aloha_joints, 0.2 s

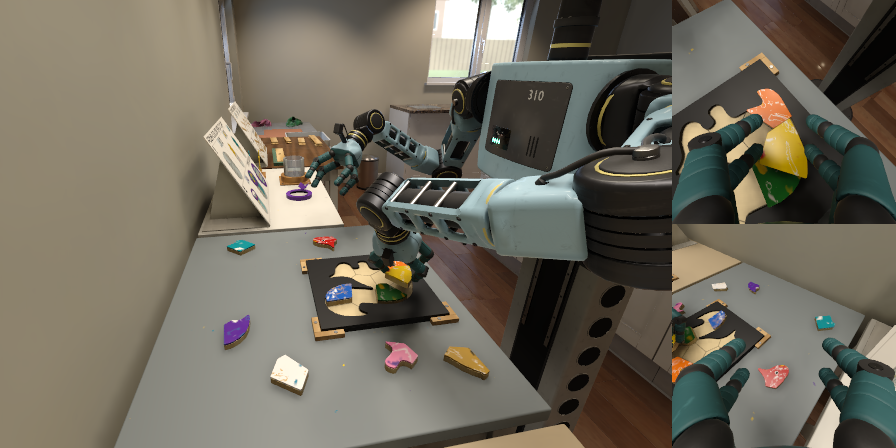R joints -15 34 21 134 68 -72 65, 447 -245 160, 63 53 -57, 64 -77 0, 79, tips 19 -48 131, 19 48 131, -19 48 131, -19 -48 131. L joints 80 41 -101 109 -69 60 -162, 334 24 63, -37 -46 -81, -77 63 0, 44, tips 19 30 131, 19 -30 131, -19 -31 131, -19 30 131. Torso joints 728. Base. Camera 579 593 422, -17 -90 -41, -98 18 1
[1.393, 0.710, -1.760, 1.906, -1.198, 1.052, -2.824, 0.39, 0.019, 0.030, 0.131, 0.019, -0.030, 0.131, -0.019, -0.031, 0.131, -0.019, 0.030, 0.131, -0.257, 0.588, 0.364, 2.340, 1.191, -1.250, 1.130, 0.71, 0.019, -0.048, 0.131, 0.019, 0.048, 0.131, -0.019, 0.048, 0.131, -0.019, -0.048, 0.131, 0.728, 0.000, 0.000, 0.000]

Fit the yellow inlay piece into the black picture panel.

[1.373, 0.699, -1.768, 1.893, -1.204, 1.061, -2.864, 0.39, 0.019, 0.030, 0.131, 0.019, -0.030, 0.131, -0.019, -0.025, 0.130, -0.019, 0.025, 0.129, -0.257, 0.588, 0.364, 2.340, 1.192, -1.250, 1.130, 0.71, 0.019, -0.048, 0.131, 0.019, 0.048, 0.131, -0.019, 0.048, 0.131, -0.019, -0.048, 0.131, 0.728, 0.000, 0.000, 0.000]
